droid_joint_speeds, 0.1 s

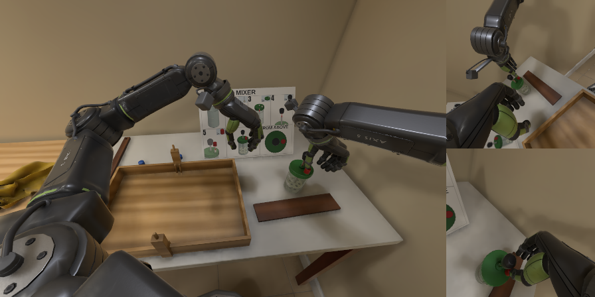R joints 108 9 -106 83 -103 98 -62, 545 -50 155, -1 -1 -100, 68 -74 0, 28, tips 17 23 126, 21 66 126, 4 66 126, -13 66 122, -27 68 109. L joints 86 54 -61 109 102 -79 -8, 437 159 225, -2 0 -100, -42 91 1, 32, tips 15 -23 124, 21 -70 125, 4 -70 125, -12 -71 122, -28 -73 109. Torso joints 347. Base. Head 28 41. Camera 98 41 524, 67 35 -66, 47 -88 0

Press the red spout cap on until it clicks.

[0.00, 0.00, 0.00, 0.00, 0.00, 0.00, 0.00, 0.74, -0.016, 0.022, -0.001, 0.000, 0.000, 0.000, 0.000, 0.000, 0.000, 0.000, 0.000, 0.000, 0.000, 0.000, 0.000, 0.00, 0.00, 0.00, 0.00, 0.00, 0.00, 0.00, 0.67, 0.000, 0.000, 0.000, 0.000, 0.000, 0.000, 0.000, 0.000, 0.000, 0.000, 0.000, 0.000, 0.000, 0.000, 0.000, 0.000, 0.000, 0.000, 0.00, 0.00, 0.00]
